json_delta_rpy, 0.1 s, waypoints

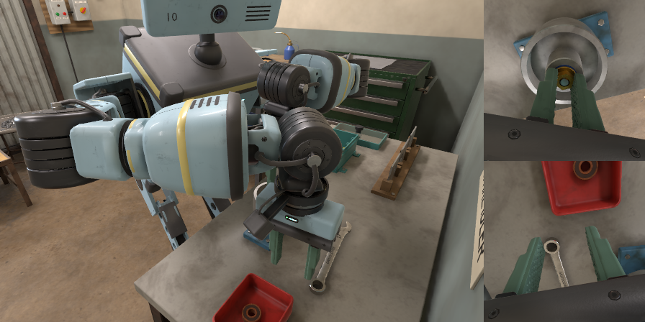R 591 -190 961, 1 0 -100, -96 -29 0, 45. L 444 -66 981, -1 0 -100, -35 -94 0, 16. Base. Camera 769 -451 1323, -65 57 -50, 67 74 -1

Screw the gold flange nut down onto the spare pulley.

{"right": {"position": {"x": -0.3, "y": 0.4, "z": 0.1}}, "left": {"position": {"x": 1.3, "y": 1.4, "z": 0.1}, "rotation": {"roll": 0.0, "pitch": 0.1, "yaw": -0.2}, "grip": 0.27}, "base": {"forward": -0.5, "left": 0.2, "turn_left": 0.0}}
